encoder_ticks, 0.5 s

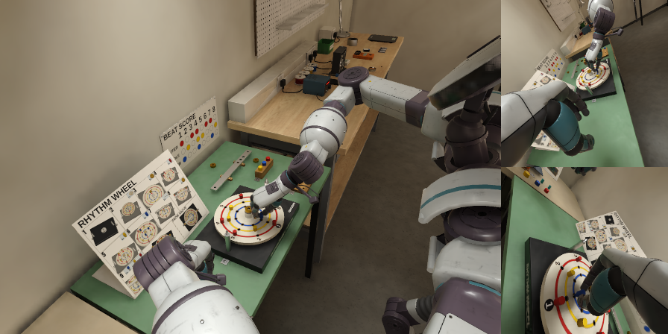R joints 112 39 -107 127 27 -64 56, 629 -3 95, 31 -17 -93, 69 71 10, 1, tips 21 41 153, 24 71 155, 9 55 79. L joints 96 83 -69 112 112 -62 -43, 598 388 215, 1 0 -100, -42 91 0, 42, tips 22 -27 153, 34 -89 154, 9 -89 154. Torso joints 445. Base. Camera 246 748 923, 39 -70 -60, -89 -46 -4
3326,2497,833,3498,2358,1321,2683,1,21,41,153,24,71,155,9,55,79,3139,2990,1264,3322,3319,1341,1563,42,22,-27,153,34,-89,154,9,-89,154,445,0,0,2048

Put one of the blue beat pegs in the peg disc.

3319,2496,832,3494,2350,1323,2684,0,22,50,150,25,63,152,9,55,79,3139,2990,1264,3322,3319,1341,1563,42,22,-26,153,34,-89,154,9,-90,154,445,0,0,2048
